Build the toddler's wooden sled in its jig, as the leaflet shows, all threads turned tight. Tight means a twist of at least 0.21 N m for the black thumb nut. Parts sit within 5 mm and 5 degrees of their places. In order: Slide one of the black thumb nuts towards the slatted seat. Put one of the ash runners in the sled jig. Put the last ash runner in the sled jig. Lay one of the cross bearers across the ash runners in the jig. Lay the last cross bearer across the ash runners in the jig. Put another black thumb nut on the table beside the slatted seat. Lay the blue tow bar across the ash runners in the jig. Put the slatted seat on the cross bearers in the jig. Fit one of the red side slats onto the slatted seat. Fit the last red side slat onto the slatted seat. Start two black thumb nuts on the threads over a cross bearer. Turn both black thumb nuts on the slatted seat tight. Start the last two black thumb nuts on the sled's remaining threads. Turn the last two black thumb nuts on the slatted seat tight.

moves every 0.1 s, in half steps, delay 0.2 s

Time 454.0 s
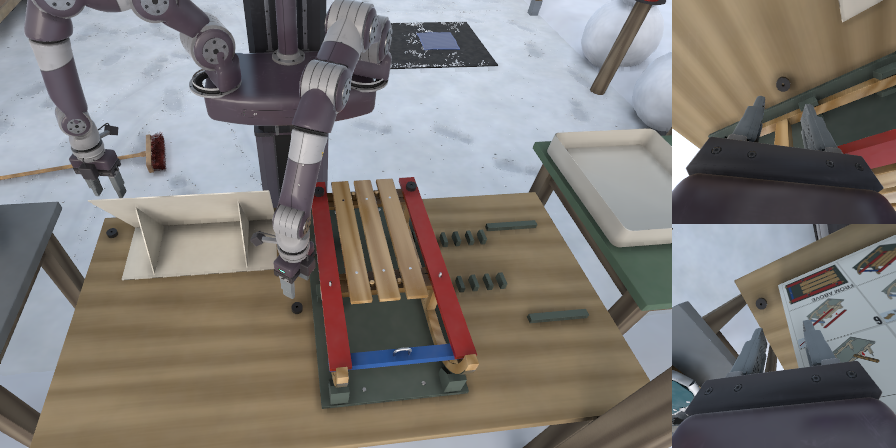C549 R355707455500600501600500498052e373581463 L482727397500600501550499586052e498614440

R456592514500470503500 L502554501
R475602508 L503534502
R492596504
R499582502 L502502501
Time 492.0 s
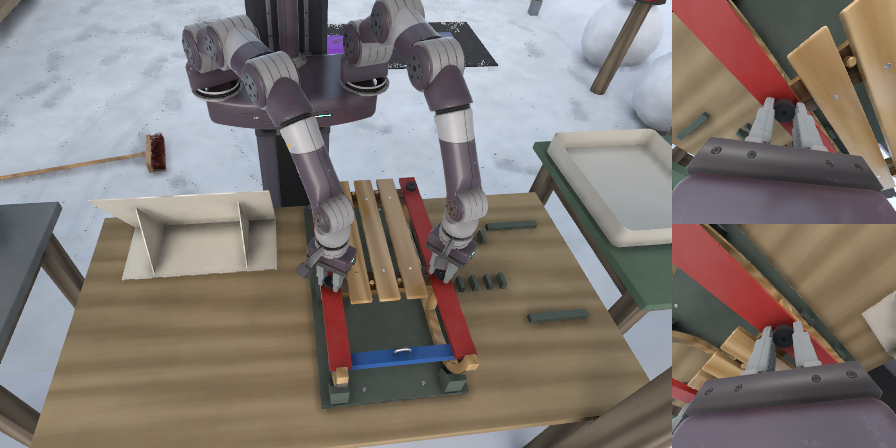C549 R502710389499600500424499565027e472608433 L566710396499600500440499580029e549602441

R496498502498620499500 L498496503500620500500
R497498500498620499500 L498496503500620500500
R497498500498620499500 L498496503500622500500
R497498500498620499500 L498496503500620500500
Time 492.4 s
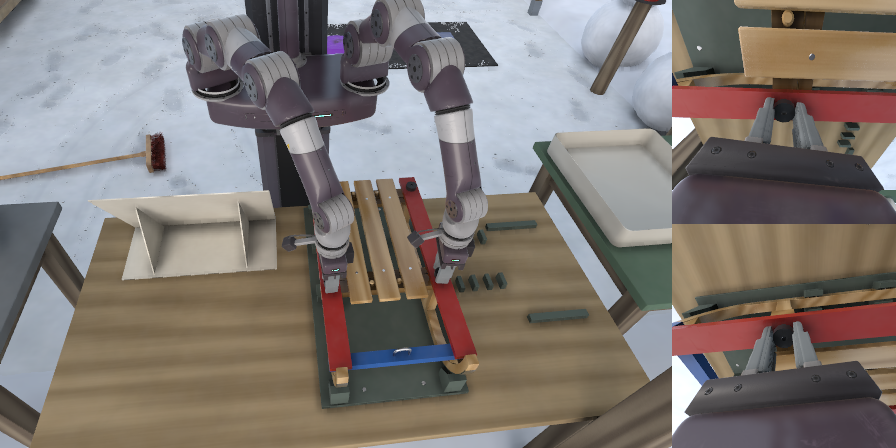C549 R502710389499600500504500600027e472608433 L566710396499600501526500597029e549602441

R497498500498620499500 L498496503500620500500
R497498500498622499500 L498496503500622500500
R497498500498622499500 L498496503499622502500
R497498500498620499500 L498496503499620502500
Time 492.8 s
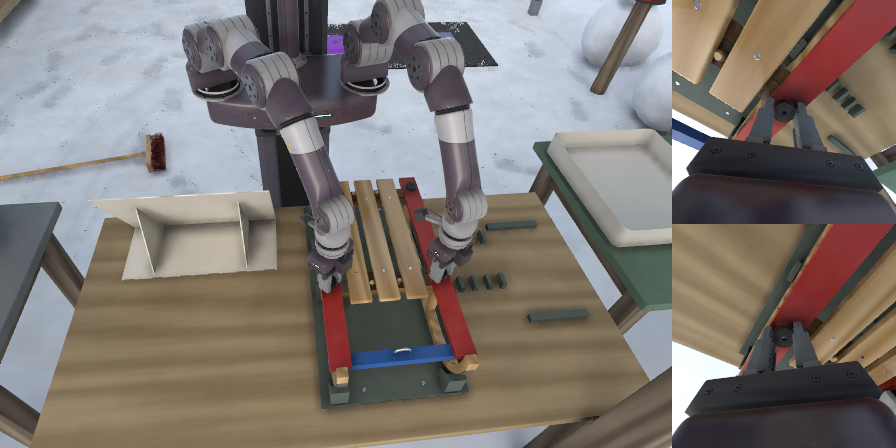C549 R502710389500600501573500568027e472608433 L566710396499600501586500550029e549602441

R497498500497622500500e498500499 L498498503500622500500e499508504
R496498499497622500500 L498498503500622500500
R496498499497622500500 L498498503500622500500
R496498499497622500500 L499496504500622500500
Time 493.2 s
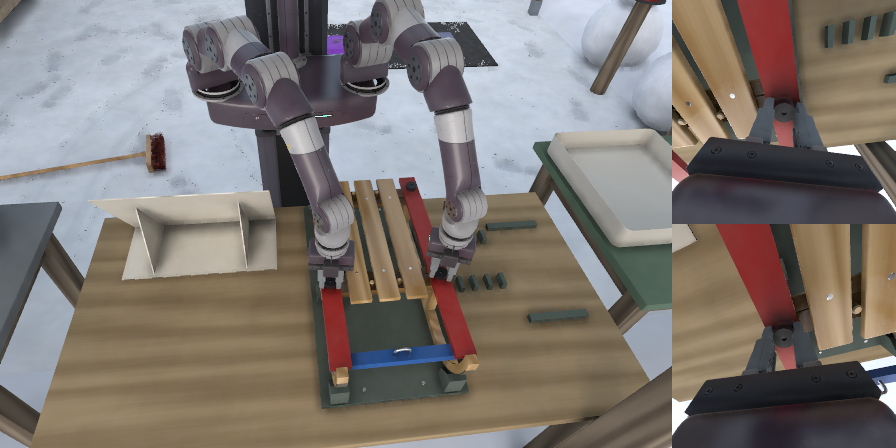C549 R503710389500600501597500475027e472608433 L566710396499600500589501454029e549602442

R496498499497622500500 L499496504500622500500
R494498501497622500500 L499498504500622500500
R494498501498622499500 L498498503500622500500
R494498501498616499500 L499498502500614500500
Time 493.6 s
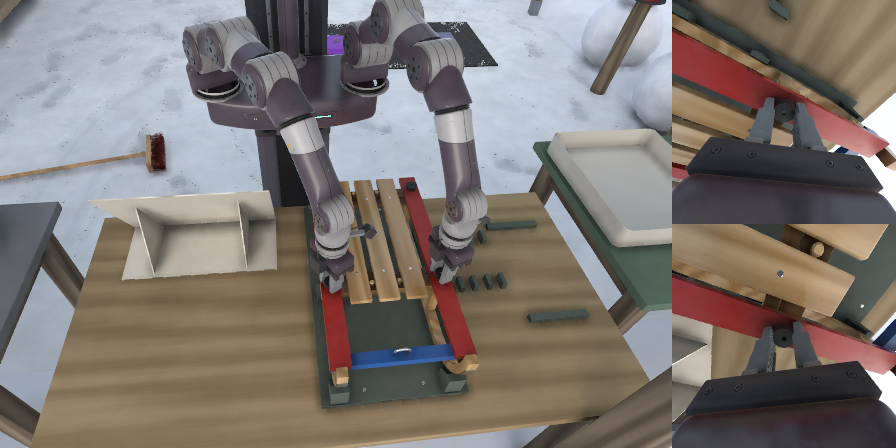C549 R503710389500600500541500409027e472608433 L566710396499600500519501402029e549602442

R494498501500586500500 L499496502500584500500
R496498502500552500500 L499496502500550500500
R499498502498526499500 L499496502500522500500
hold
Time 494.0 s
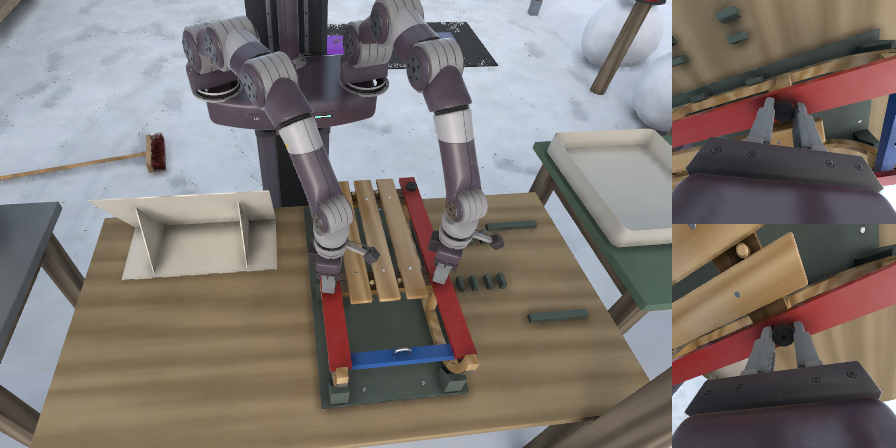C549 R502710389500600500480500402029e472608433 L566710396499600501458500409029e549602442

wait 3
L498496503
L498494503
hold
hold
L498494503500518500500
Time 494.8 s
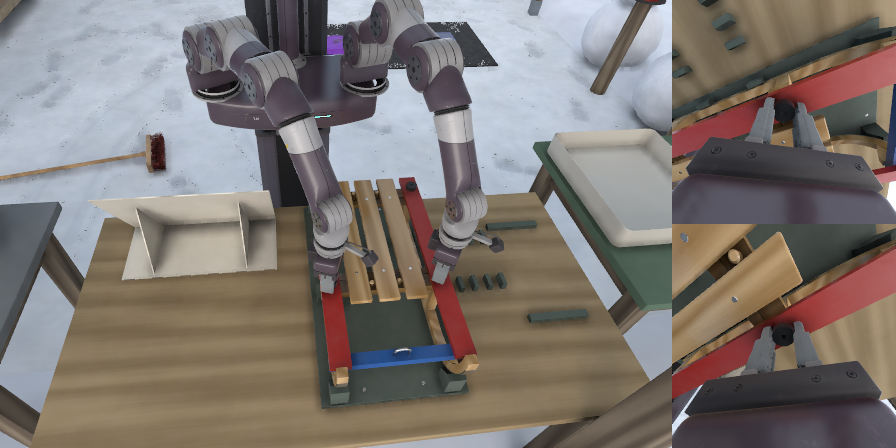C549 R502710389500600500477500403029e472607433 L566710396499600501455500411029e549602442

L498494503500534500500
L498494503500540500500
L498494503500538500500
L498494503500524500500
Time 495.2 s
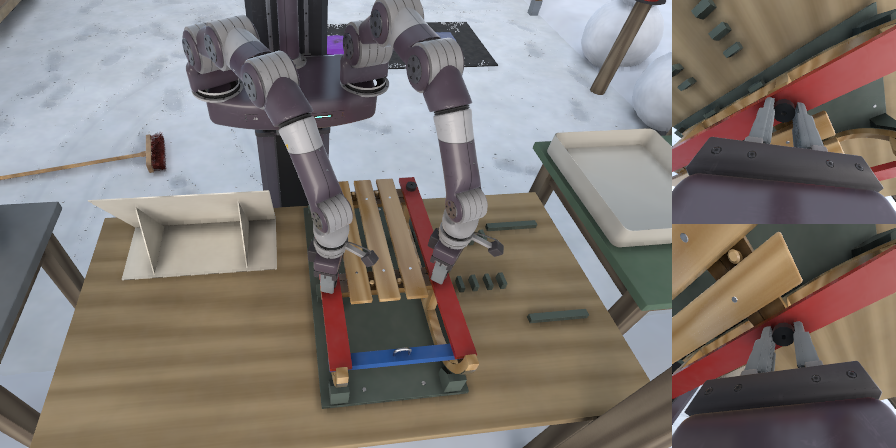C549 R502710389500600500477500403029e472607433 L566710396499600501439500421029e549602442

hold
L498494503500502500500
hold
L498494503500494500511
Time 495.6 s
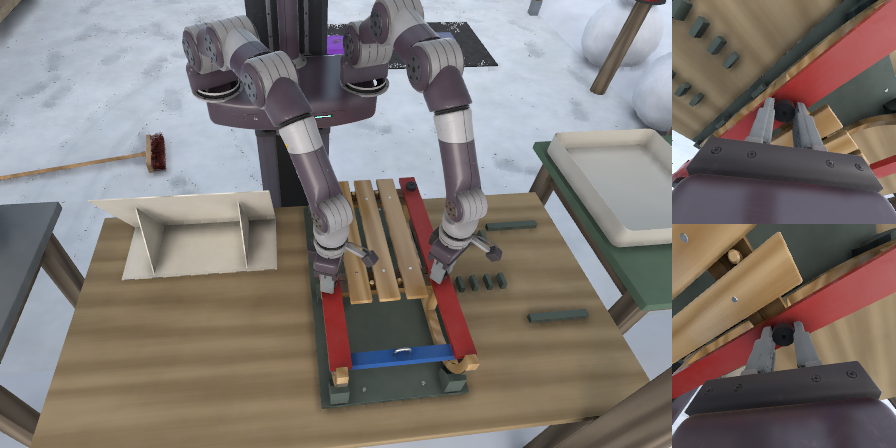C549 R502710389500600500477500403029e472607433 L566710396499600501431500428029e549602442

L498494503500454500500
L498494503500410500500
L499498502500388500500
L497500500500386500500
L497498500500386500500
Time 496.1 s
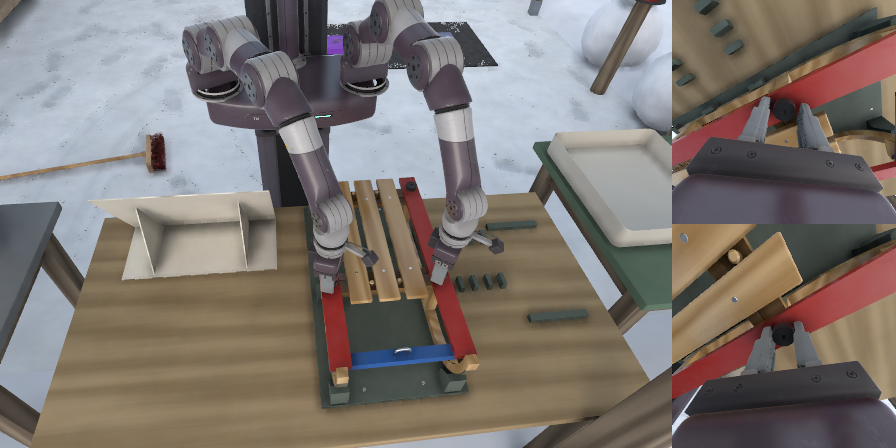C549 R502710389500600500477500403029e472608433 L566709396499600500468500405040e549602442

L498498503500386500500
L498498503500386500500
L499498502500386500500
L499498502500386500500
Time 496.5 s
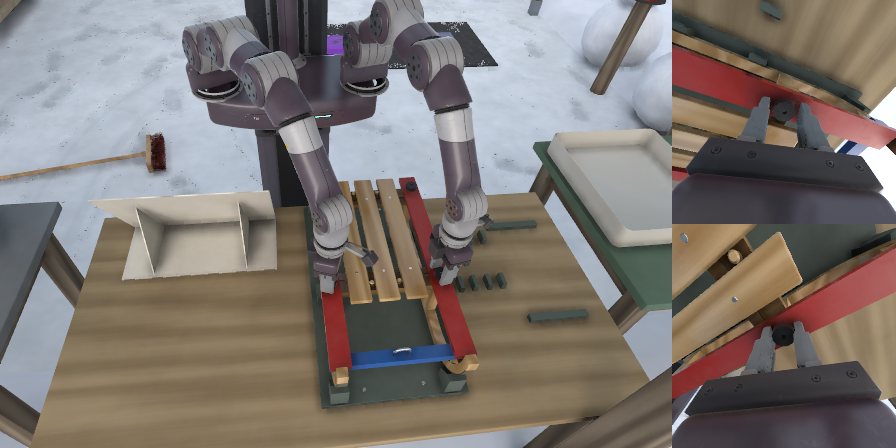C549 R502710389500600500477500403029e472608433 L566709396499600500549500413040e549602442

L498498503502386501500
L498498503502388501500
L499496502500404500481
L497498500500482500500
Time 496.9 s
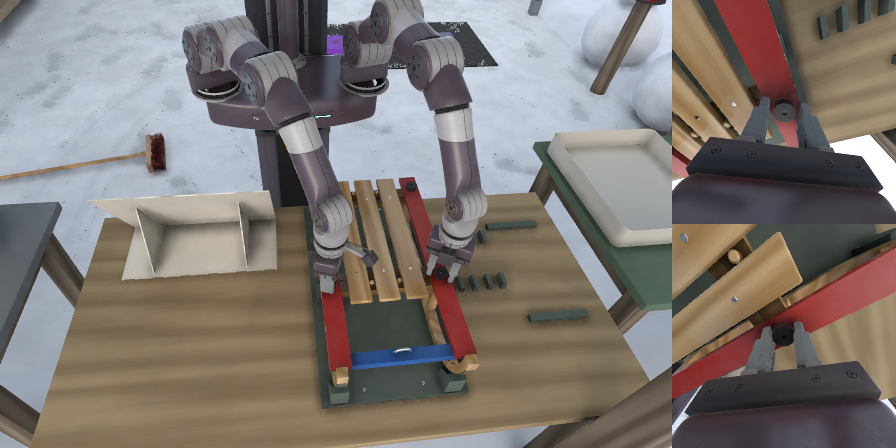C549 R502710389500600500477500403029e472608433 L566710396499600500598501479040e549602442

L497498500500568500500
L497498500500612500500
L496498502500622500500
L498498503498620499500
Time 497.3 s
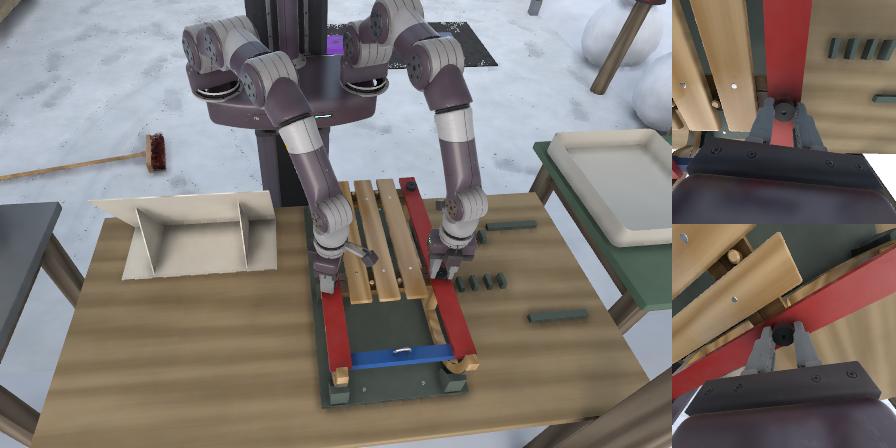C549 R502710389500600500477500403029e472608433 L566709396499600500597501474029e549602441

L498498503500622500500
L498498503500622500500
R499498502 L498498503500460500500
hold
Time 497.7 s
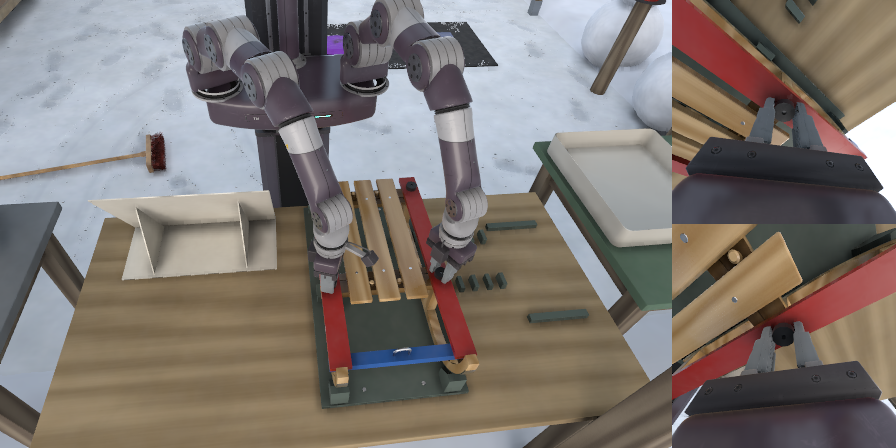C549 R502710389500600500477500403029e472607433 L566709396499600501542501409029e549602441

hold
R496498502500500500500
hold
L498498503500506500493
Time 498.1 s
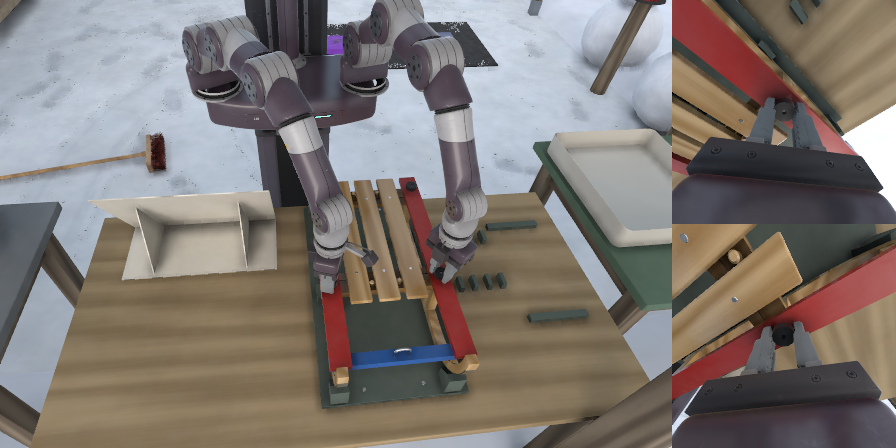C549 R502710389500600500477500403029e472607433 L566709396499600500565501424027e549602441

L498498503500522500500
L499498502500536500500
L499498502500544500500
L499498502498538499500
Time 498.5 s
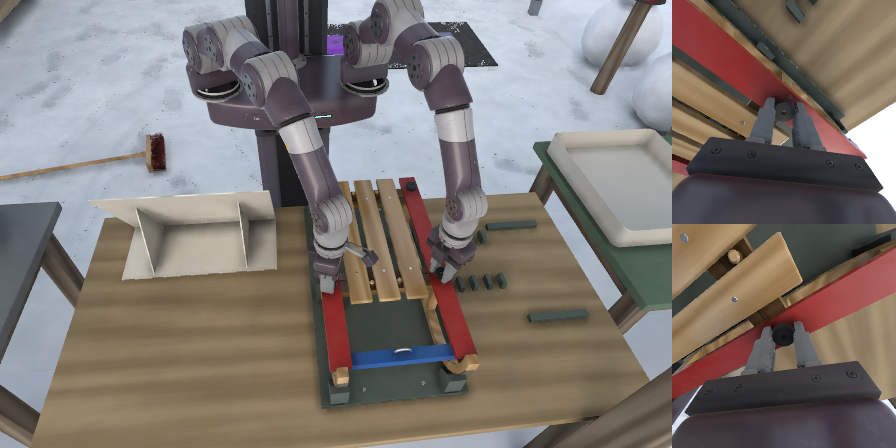C549 R502710389500600500477500403029e472607433 L566709396499600500556501417028e549602442

hold
L496498502500508500500
hold
hold
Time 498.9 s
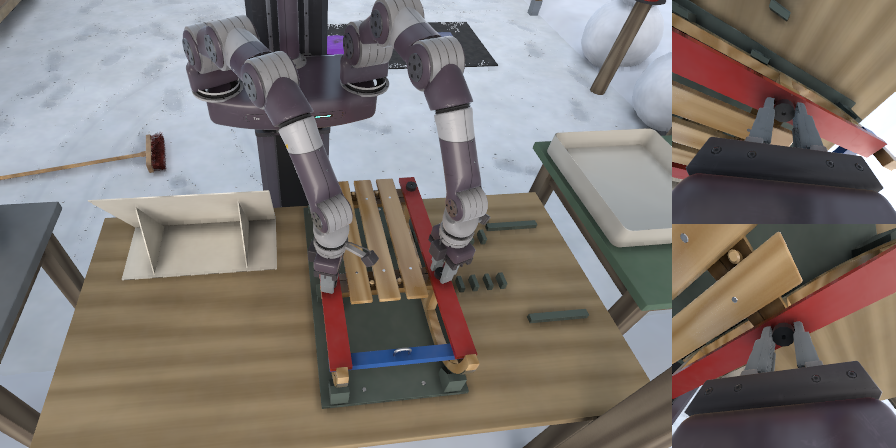C549 R502710389500600500477500403029e472607433 L566709396499600500542500409028e549601442

R498498503500500500510 L496496502500502500510
R498498503500500500509
hold
hold
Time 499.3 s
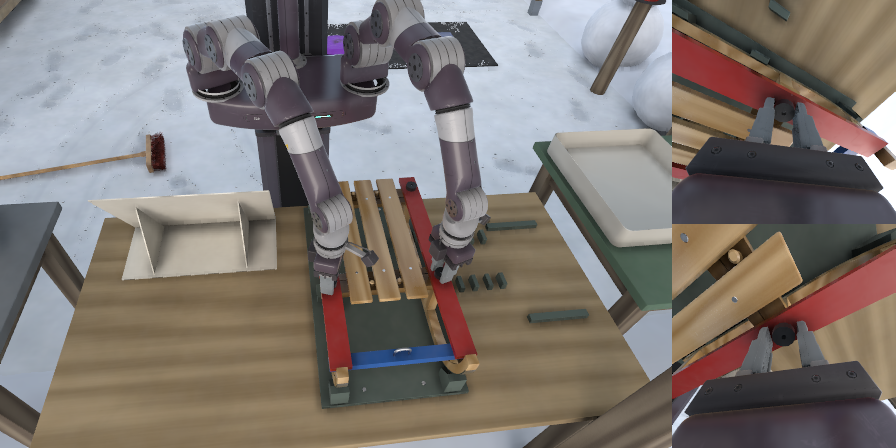C549 R502710389500600500477500403038e472607433 L566709396499600500541500409038e549601442

R498488503 L499488504
R495466506 L497468508
R489440514 L492442517
R482418526 L486418530
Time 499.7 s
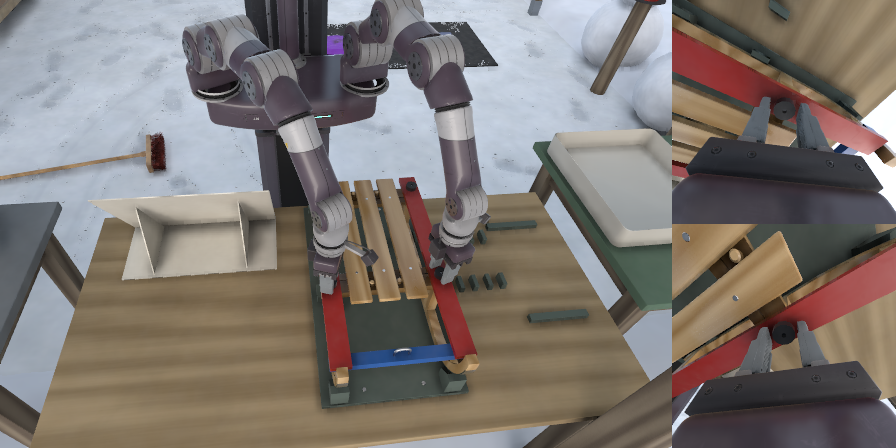C549 R502707389500600500477500403038e471605433 L566707397499600500541500409038e549599442

R476406537500500500532 L483408540500500500532
R474402538 L482406542
R475412534 L483414538
R479432527 L488432528
